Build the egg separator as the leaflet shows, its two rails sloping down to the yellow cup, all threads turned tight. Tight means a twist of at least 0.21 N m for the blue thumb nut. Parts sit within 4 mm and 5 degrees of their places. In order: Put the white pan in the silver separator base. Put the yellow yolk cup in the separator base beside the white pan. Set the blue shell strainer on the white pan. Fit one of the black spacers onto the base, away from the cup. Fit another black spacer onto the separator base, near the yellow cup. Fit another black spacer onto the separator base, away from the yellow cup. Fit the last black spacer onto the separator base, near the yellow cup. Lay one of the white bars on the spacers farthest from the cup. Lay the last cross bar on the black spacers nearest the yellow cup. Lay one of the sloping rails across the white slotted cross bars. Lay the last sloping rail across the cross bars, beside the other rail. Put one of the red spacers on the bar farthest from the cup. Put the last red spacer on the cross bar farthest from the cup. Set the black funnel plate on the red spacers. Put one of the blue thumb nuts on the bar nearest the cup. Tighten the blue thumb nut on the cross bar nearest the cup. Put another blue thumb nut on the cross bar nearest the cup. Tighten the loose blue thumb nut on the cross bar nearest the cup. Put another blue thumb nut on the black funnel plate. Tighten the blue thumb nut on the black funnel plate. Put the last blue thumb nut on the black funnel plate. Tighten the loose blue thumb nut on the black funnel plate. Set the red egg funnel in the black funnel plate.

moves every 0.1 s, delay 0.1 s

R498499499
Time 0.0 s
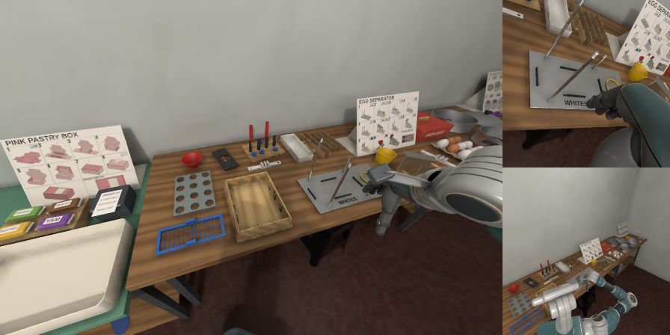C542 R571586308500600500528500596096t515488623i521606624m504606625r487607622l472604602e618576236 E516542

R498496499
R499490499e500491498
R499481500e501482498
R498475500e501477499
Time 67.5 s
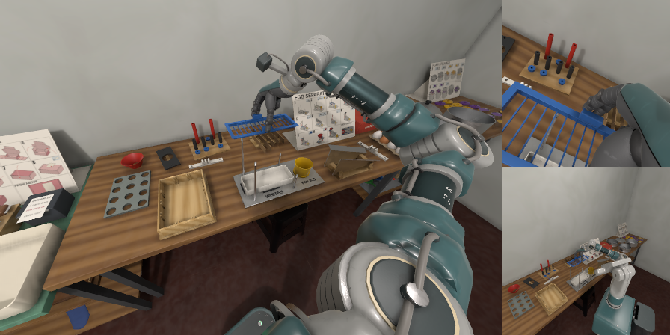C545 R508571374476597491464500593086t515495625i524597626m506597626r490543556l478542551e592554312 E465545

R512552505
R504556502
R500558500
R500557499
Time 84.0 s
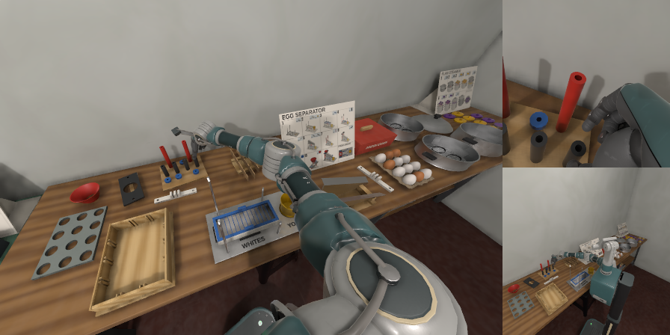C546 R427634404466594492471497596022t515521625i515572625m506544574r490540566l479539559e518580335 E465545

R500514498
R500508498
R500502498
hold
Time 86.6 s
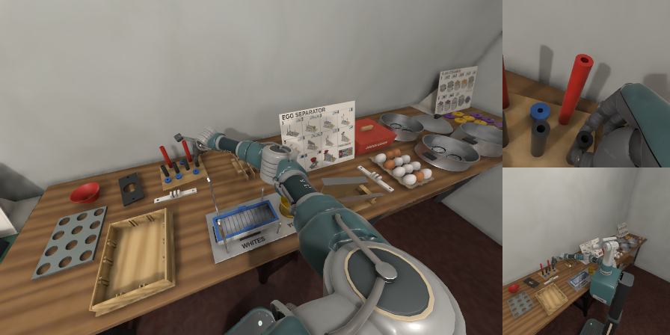C546 R427640404466594492471498596003t514535624i516563625m507544566r490540558l479541553e517582334 E465545

R504463492500498500500
R508456484500496500500m500501498r500501499l500501499
R514455473500494500500
R519460464499492500500
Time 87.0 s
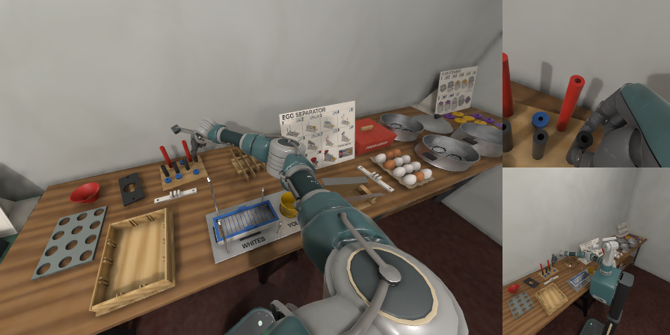C546 R429627401466594492469497595004t515535624i516563625m507544563r490541557l478542551e523577336 E465545

R521464459499490500500r499502499
R521464458499489500500
R521464459500489500500
R521465459499490500500
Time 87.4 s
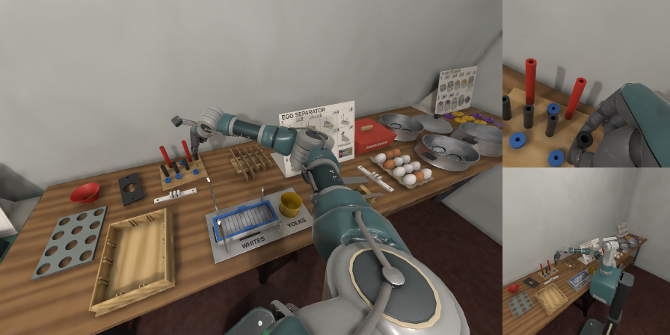C546 R437612387468594488458497591004t515535624i516563625m507545562r490543556l478542551e540572337 E465545

R521465458499490500500
R521464458499489500500
R521464458499489500500
R521464459499489500500
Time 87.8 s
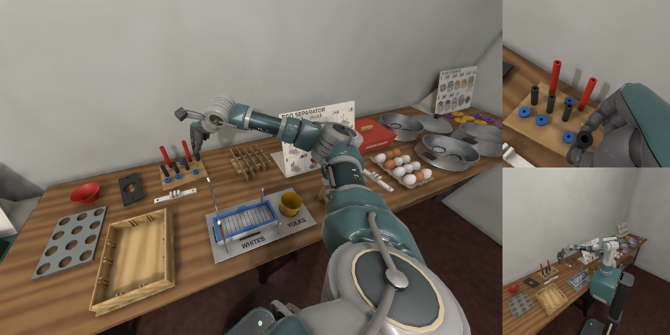C546 R446598371469594484446497584004t515535624i516563625m507545562r490543556l478542551e553567336 E465545

R521464459499490499500
R521464459499490499500
R521464458499490500500
R520465459499490500500
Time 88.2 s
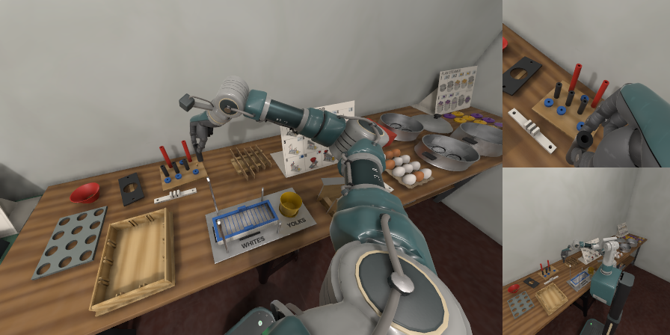C546 R455584355473594480435497576004t515535624i516563625m507545562r490543556l478542551e563562333 E465545

R518469464500491500500
R515475470500492500500
R510488478499494500500
R507500485499496500500
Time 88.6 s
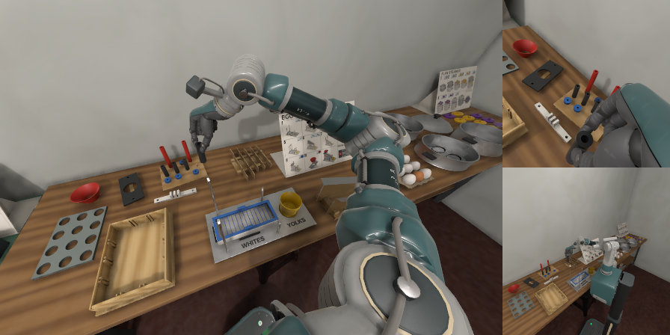C545 R462572341475594477426497568004t515535624i516563625m507545562r490543556l478542551e570558330 E465545

R503509491
R501511496
R500512498
R499511498500499500500
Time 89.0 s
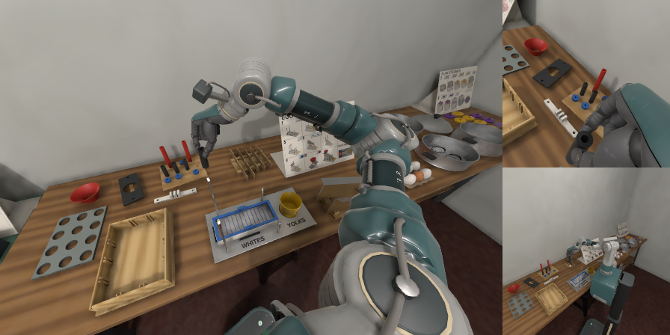C545 R464574337476594475424497565004t515535624i516563625m507545562r490543556l478542551e572558328 E465545

R499507498
Rt504516495
hold
hold
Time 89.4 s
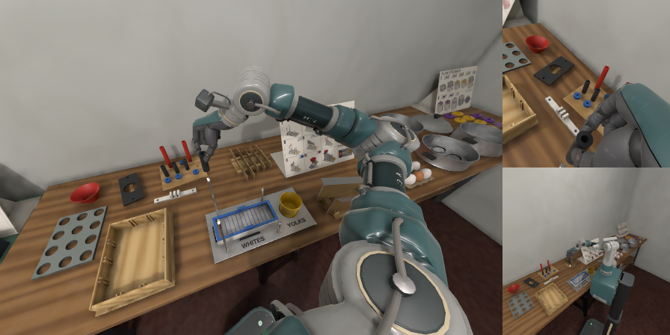C545 R464577337476594475424497564004t515535624i516563625m507545562r490543556l478542551e573559328 E465545

R500502496
R500505494
R500507493501501499500
R500506494
